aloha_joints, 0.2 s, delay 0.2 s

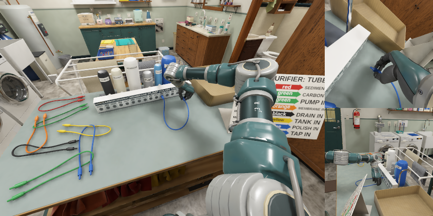R joints 110 64 -126 83 -109 92 -52, 519 -507 914, 6 2 -100, -31 -95 -4, 8, tips 16 35 124, 23 58 125, 6 58 124, -10 43 56, -22 42 51. Torso joints 652. Base. Head -36 43. Camera 120 -54 1379, 59 -43 -68, -59 -81 0
[1.922, 1.115, -2.192, 1.450, -1.909, 1.607, -0.911, 0.09, 0.016, 0.035, 0.124, 0.023, 0.058, 0.125, 0.006, 0.058, 0.124, -0.010, 0.043, 0.056, -0.022, 0.042, 0.051, 0.652, 0.000, 0.000, 0.000, -0.627, 0.749]

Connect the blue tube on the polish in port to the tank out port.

[1.805, 1.015, -2.125, 1.244, -1.898, 1.541, -1.014, 0.00, 0.017, 0.054, 0.117, 0.022, 0.049, 0.122, 0.006, 0.051, 0.121, -0.010, 0.043, 0.056, -0.021, 0.042, 0.051, 0.652, 0.000, 0.000, 0.000, -0.626, 0.749]
